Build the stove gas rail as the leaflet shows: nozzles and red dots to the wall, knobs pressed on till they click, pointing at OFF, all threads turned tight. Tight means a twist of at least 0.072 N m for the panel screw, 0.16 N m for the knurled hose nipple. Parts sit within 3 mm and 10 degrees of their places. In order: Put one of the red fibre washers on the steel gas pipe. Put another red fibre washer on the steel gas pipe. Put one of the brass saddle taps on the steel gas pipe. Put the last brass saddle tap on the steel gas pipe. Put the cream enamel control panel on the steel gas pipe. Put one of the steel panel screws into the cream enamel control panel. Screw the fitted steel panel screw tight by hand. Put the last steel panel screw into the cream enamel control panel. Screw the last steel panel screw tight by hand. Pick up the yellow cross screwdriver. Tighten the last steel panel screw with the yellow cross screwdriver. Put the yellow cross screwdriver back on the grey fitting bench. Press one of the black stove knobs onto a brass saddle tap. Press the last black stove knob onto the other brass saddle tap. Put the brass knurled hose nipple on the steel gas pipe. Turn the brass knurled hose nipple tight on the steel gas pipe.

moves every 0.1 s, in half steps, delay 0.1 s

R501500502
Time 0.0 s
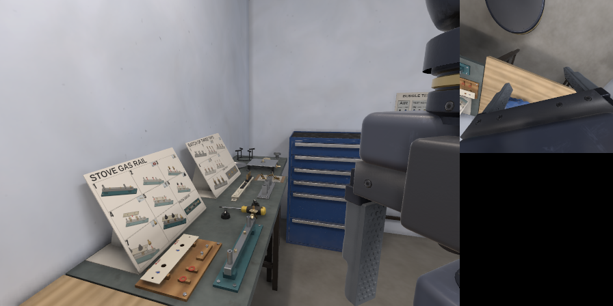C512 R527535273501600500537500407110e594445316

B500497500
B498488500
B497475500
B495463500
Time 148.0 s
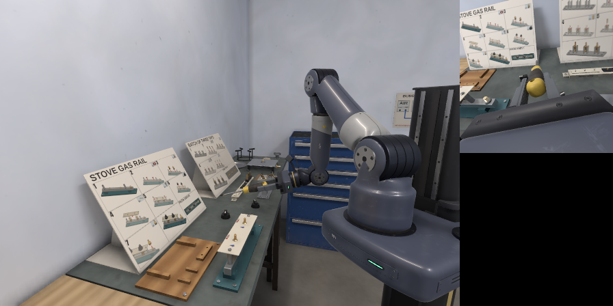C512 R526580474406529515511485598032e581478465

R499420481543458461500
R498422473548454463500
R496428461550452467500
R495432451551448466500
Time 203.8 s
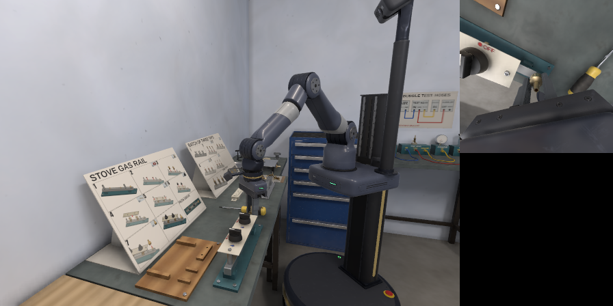C512 R517595439500600500457500590025e570483480

R503502501498570501500
R503502501500600500500
R503502501499610498500
R503502501497612499500
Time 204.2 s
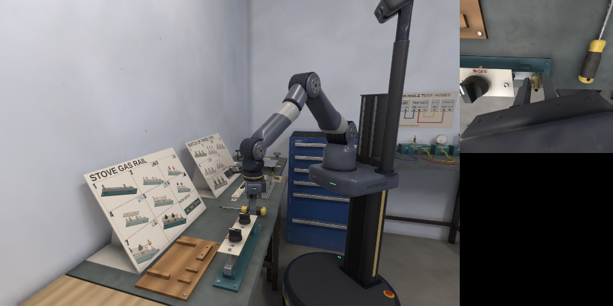C512 R517595439500600500510500599025e570483480

R503502501497612499500
R503502501497610499500
R503502501499612498500
R503502501499614498500
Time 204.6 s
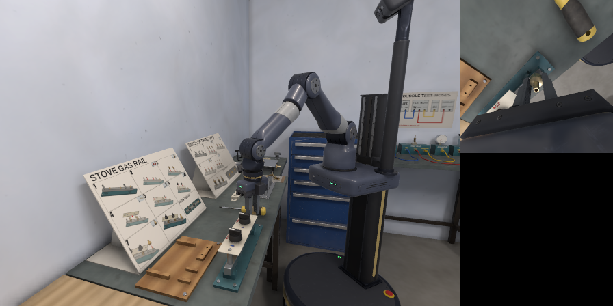C512 R517595439500600500581500559025e570483480

R503502501498610501500
R503502501498612501500
R503502501497612499500
R503502501497610499500
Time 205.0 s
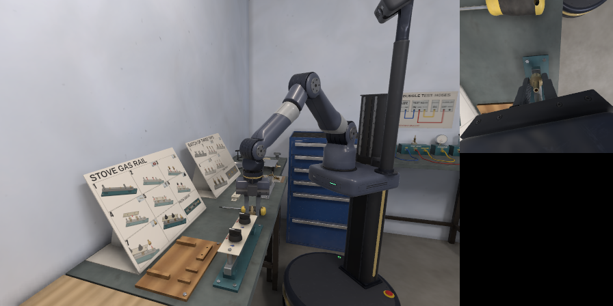C512 R517595439500600500598500480025e570483480

R503502501499612498500
R503502501499612498500
R503502501499612498500
R501502502497610499500
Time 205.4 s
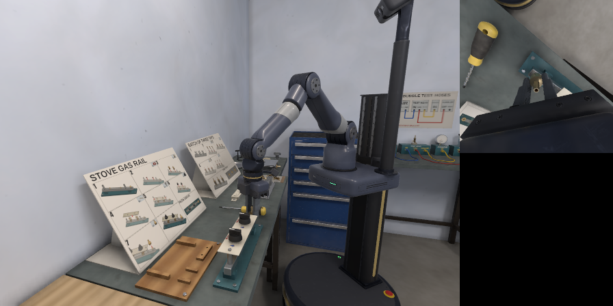C512 R517595439500600500550500413025e570483480

R501502502498612501500
R501500502498614501500
R501500502497612499500
R501500502497612499500
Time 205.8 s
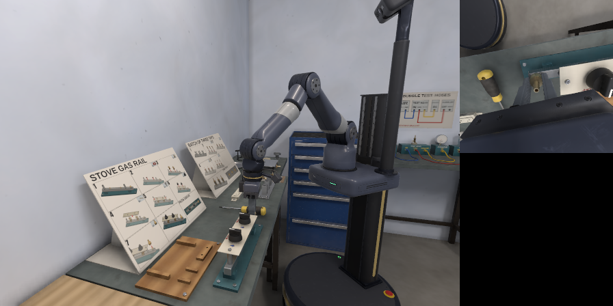C512 R517595439500600500469500405025e570483480

R501500502498610501500
R501500502498610501500
R501500502498610501500
R501500502498612501500
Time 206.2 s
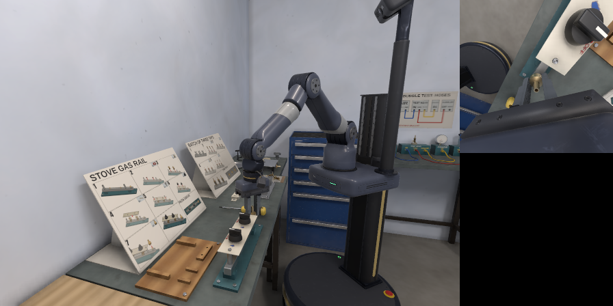C512 R517595439500600500409500459025e570484480

R501500502498610501500
R501500502498612501500
R501500502500612500500
R503500501500584500500
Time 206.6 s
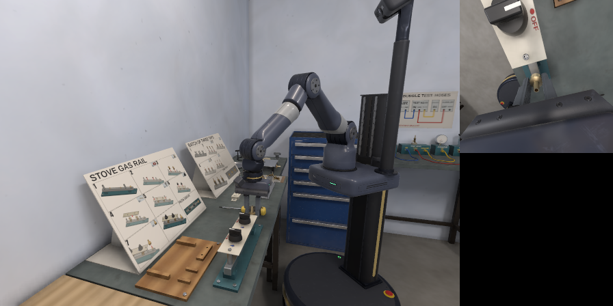C512 R517595439500600500409500541025e570484480

R503500501500542500500
hold
hold
R501500502500500500510
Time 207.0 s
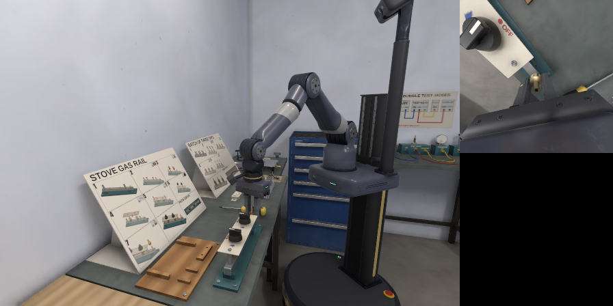C512 R517595439500600500424500565025e570484480

R501500502498500501507
hold
hold
R503498501500492500500
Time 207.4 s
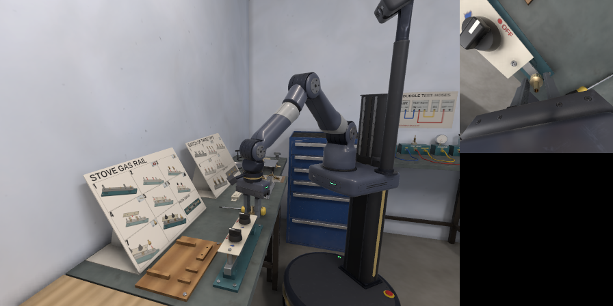C512 R517596439500600500424500565032e570484480

R503498501500452500500
R501498502500412500500
R501498502500394500500
R501498502501388502500
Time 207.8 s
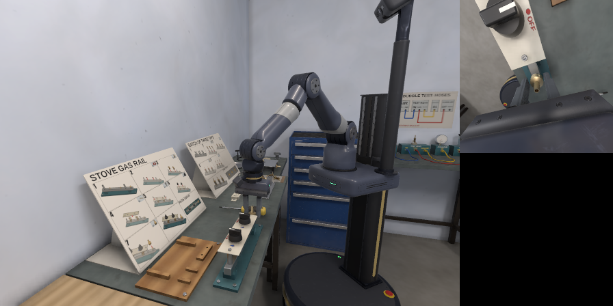C512 R517596439500600500403500526032e570484480

R501498502501390502500
R501498502500390500500
R501498502500390500500
R501498504500392500500
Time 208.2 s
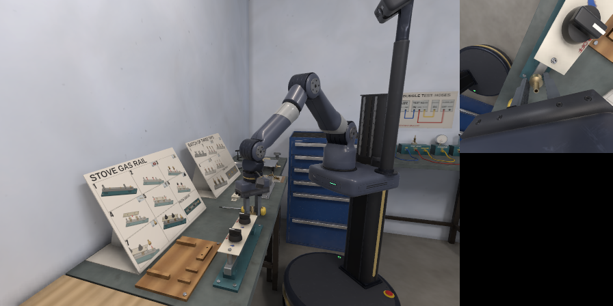C512 R517596439500600500416500445032e569484480

R503498503501390502500
R501498502501390502500
R501498502500388500500
R501498502500388500500
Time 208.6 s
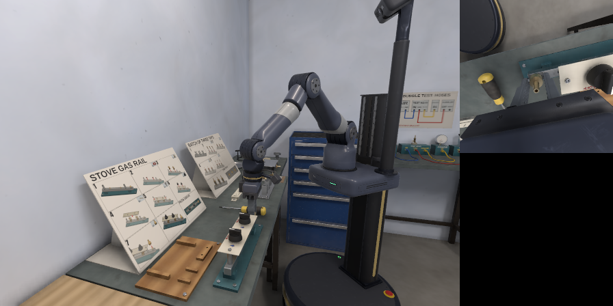C512 R517596439500600500484500401032e570484480

R501498502500390500500
R503498501501390502500
R503498501501392502500
R503498501501388502500
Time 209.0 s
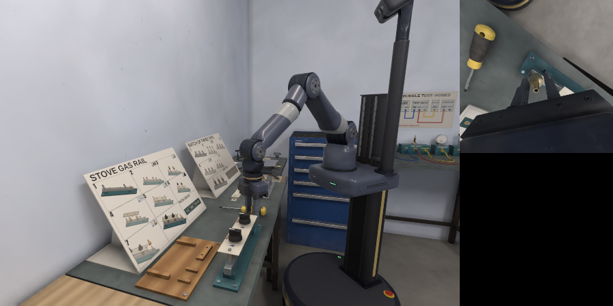C512 R517596439500600500563500422032e569484480

R501498502500390500500
R501498504502390499500
R501498504501390502500
R501498502501390502500
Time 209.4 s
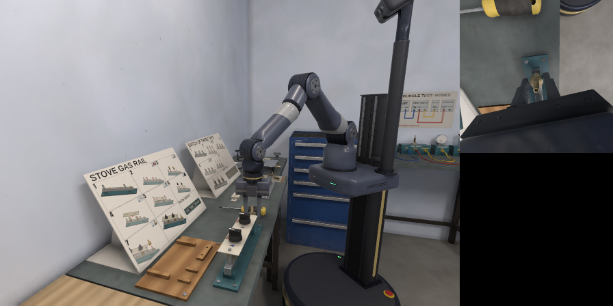C512 R517596439500600500600500495032e569484480

R501498502500390500500
R501498502500392500500
R501498502500390500500
R501498502501388502500
